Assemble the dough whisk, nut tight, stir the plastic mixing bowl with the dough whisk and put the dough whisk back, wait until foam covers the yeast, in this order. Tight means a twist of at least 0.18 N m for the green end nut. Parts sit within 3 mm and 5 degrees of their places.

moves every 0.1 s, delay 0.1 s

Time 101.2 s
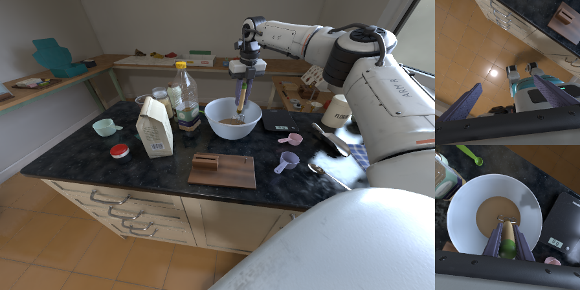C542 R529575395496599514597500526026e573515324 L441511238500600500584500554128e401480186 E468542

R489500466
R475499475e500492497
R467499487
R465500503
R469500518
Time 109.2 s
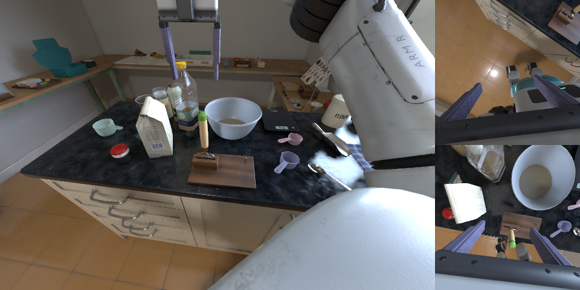C542 R484535358500600500600500493110e540494314 L441511238500600500584500554128e401480186 E468542

hold
hold
hold
hold
hold
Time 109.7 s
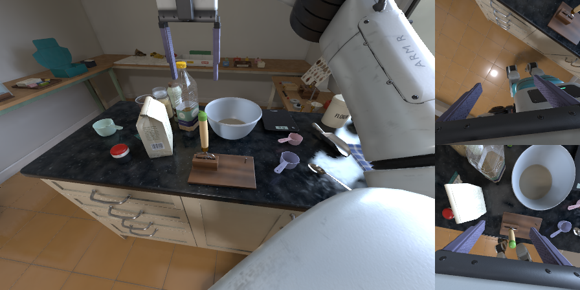C542 R484535358500600500600500493110e540494314 L441511238500600500584500554128e401480186 E468542

hold
hold
hold
hold
hold
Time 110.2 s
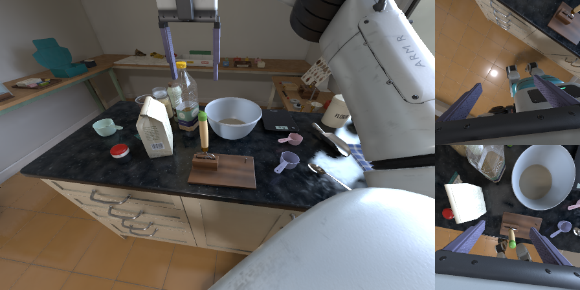C542 R484535358500600500600500493110e540494314 L441511238500600500584500554128e401480186 E468542

hold
hold
hold
hold
hold
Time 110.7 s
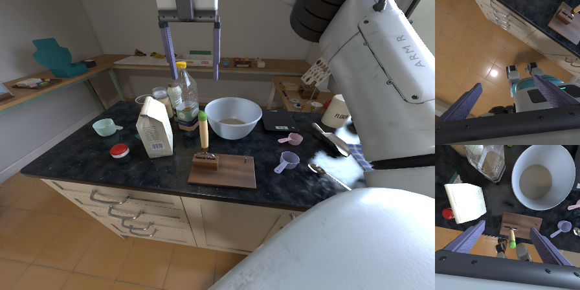C542 R484535358500600500600500493110e540494314 L441511238500600500584500554128e401480186 E468542

hold
hold
hold
hold
hold
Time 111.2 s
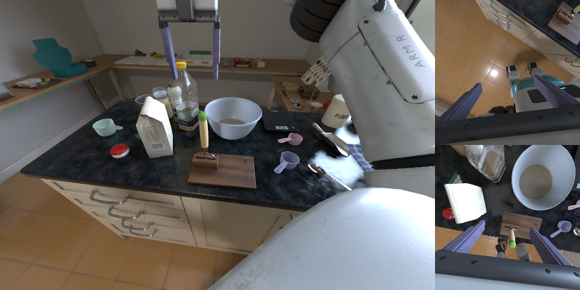C542 R484535358500600500600500493110e540494314 L441511238500600500584500554128e401480186 E468542

hold
hold
hold
hold
hold
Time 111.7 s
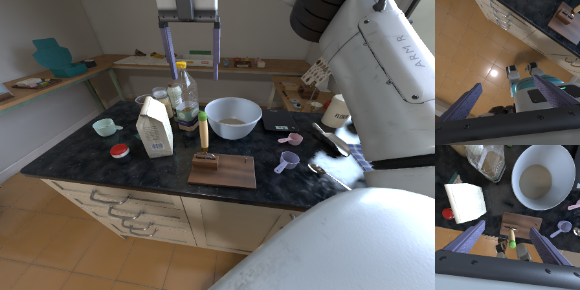C542 R484535358500600500600500493110e540494314 L441511238500600500584500554128e401480186 E468542

hold
hold
hold
hold
hold
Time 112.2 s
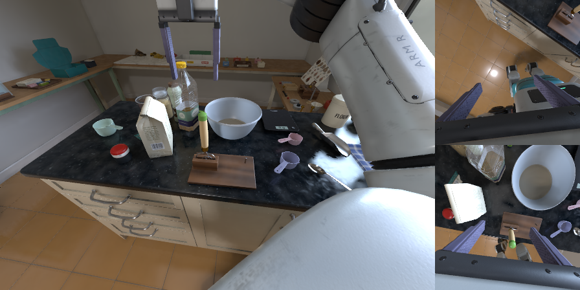C542 R484535358500600500600500493110e540494314 L441511238500600500584500554128e401480186 E468542

hold
hold
hold
hold
hold
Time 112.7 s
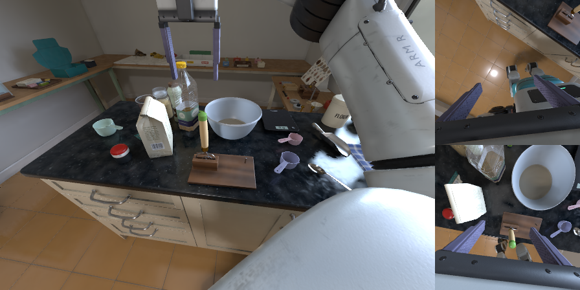C542 R484535358500600500600500493110e540494314 L441511238500600500584500554128e401480186 E468542

hold
hold
hold
hold
hold
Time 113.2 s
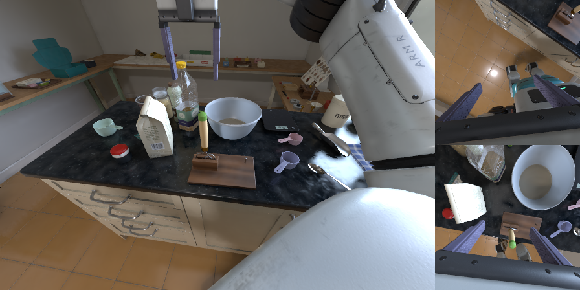C542 R484535358500600500600500493110e540494314 L441511238500600500584500554128e401480186 E468542

hold
hold
hold
hold
hold
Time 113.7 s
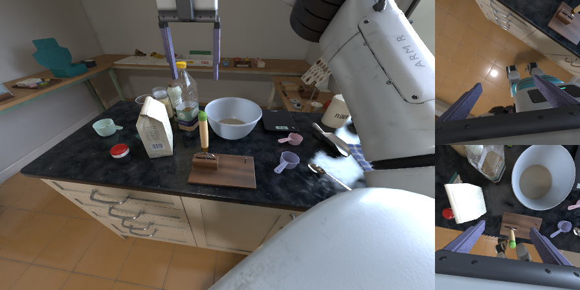C542 R484535358500600500600500493110e540494314 L441511238500600500584500554128e401480186 E468542

hold
hold
hold
hold
hold
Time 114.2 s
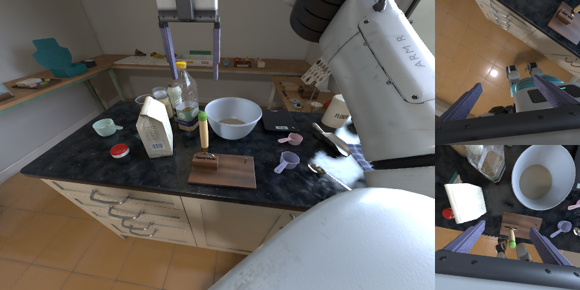C542 R484535358500600500600500493110e540494314 L441511238500600500584500554128e401480186 E468542

hold
hold
hold
hold
hold
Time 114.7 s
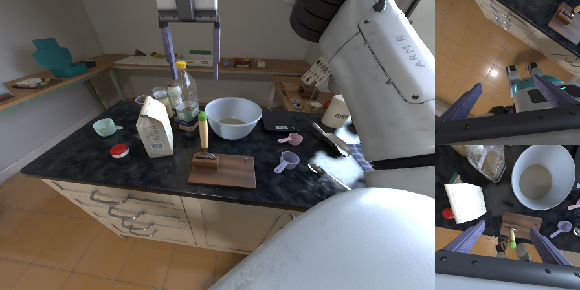C542 R484535358500600500600500493110e540494314 L441511238500600500584500554128e401480186 E468542

hold
hold
hold
hold
hold
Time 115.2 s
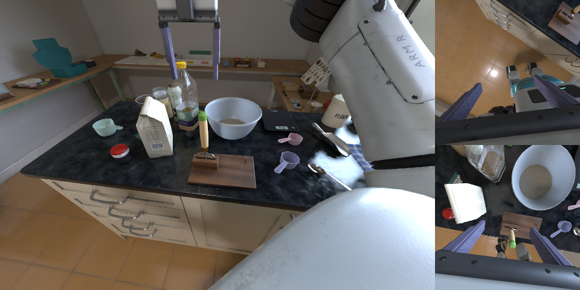C542 R484535358500600500600500493110e540494314 L441511238500600500584500554128e401480186 E468542

hold
hold
hold
hold
hold
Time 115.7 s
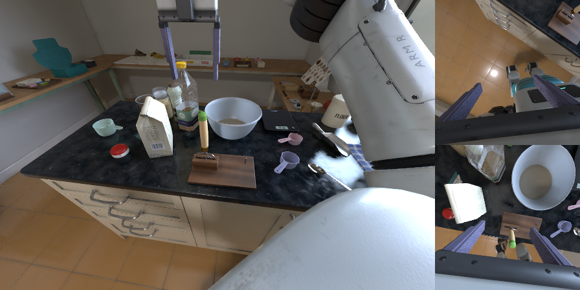C542 R484535358500600500600500493110e540494314 L441511238500600500584500554128e401480186 E468542

hold
hold
hold
hold
hold
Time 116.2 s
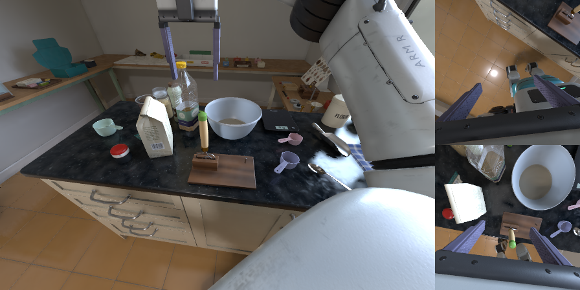C542 R484535358500600500600500493110e540494314 L441511238500600500584500554128e401480186 E468542

hold
hold
hold
hold
hold
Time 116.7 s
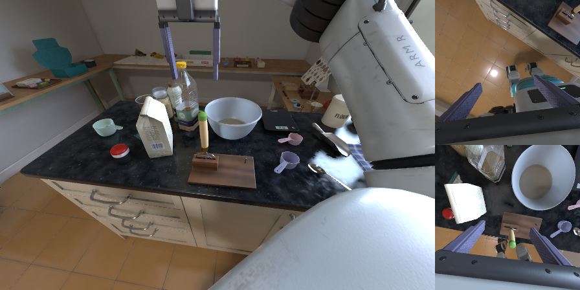C542 R484535358500600500600500493110e540494314 L441511238500600500584500554128e401480186 E468542

hold
hold
hold
hold
hold
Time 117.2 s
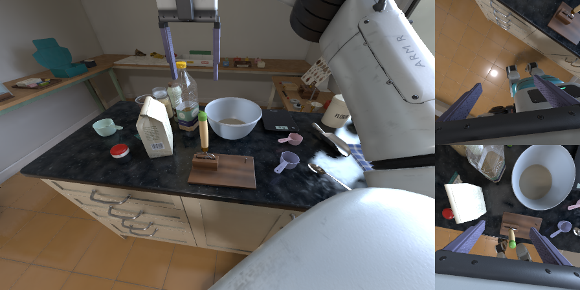C542 R484535358500600500600500493110e540494314 L441511238500600500584500554128e401480186 E468542

hold
hold
hold
hold
hold
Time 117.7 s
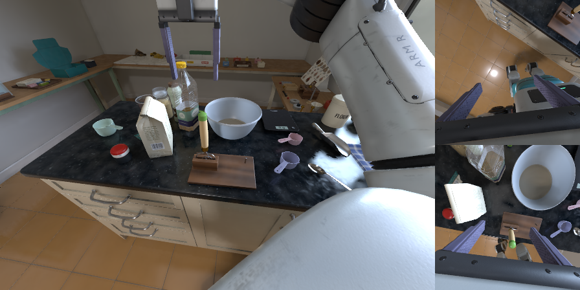C542 R484535358500600500600500493110e540494314 L441511238500600500584500554128e401480186 E468542

hold
hold
hold
hold
hold
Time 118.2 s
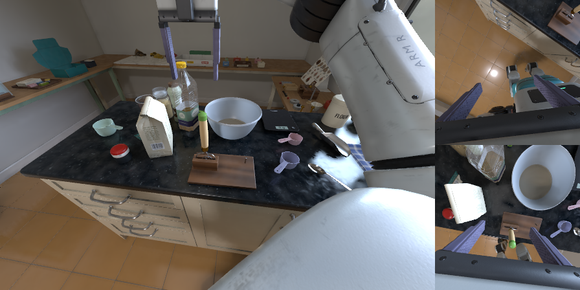C542 R484535358500600500600500493110e540494314 L441511238500600500584500554128e401480186 E468542

hold
hold
hold
hold
hold
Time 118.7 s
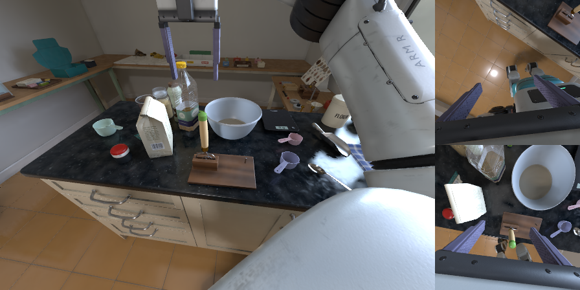C542 R484535358500600500600500493110e540494314 L441511238500600500584500554128e401480186 E468542

hold
hold
hold
hold
hold
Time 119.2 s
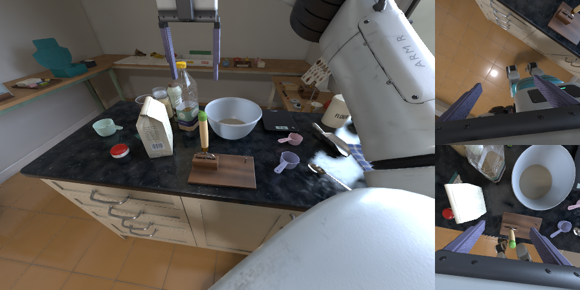C542 R484535358500600500600500493110e540494314 L441511238500600500584500554128e401480186 E468542

hold
hold
hold
hold
hold
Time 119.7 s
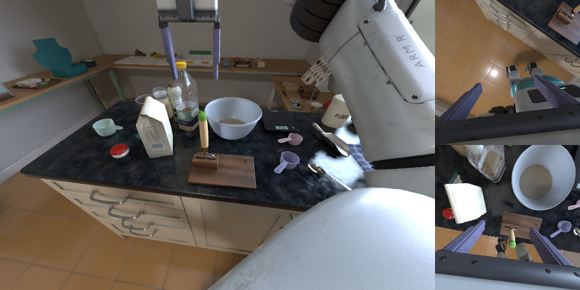C542 R484535358500600500600500493110e540494314 L441511238500600500584500554128e401480186 E468542

hold
hold
hold
hold
hold
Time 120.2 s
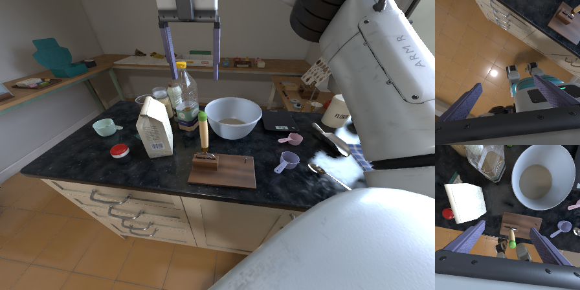C542 R484535358500600500600500493110e540494314 L441511238500600500584500554128e401480186 E468542

hold
hold
hold
hold
hold
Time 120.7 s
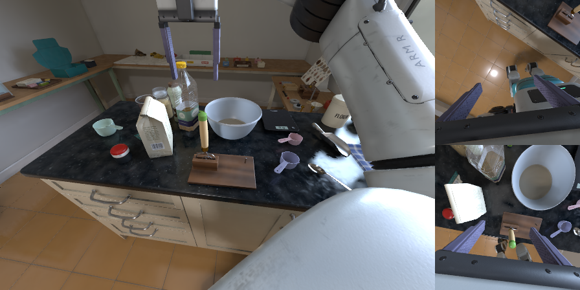C542 R484535358500600500600500493110e540494314 L441511238500600500584500554128e401480186 E468542

hold
hold
hold
hold
hold
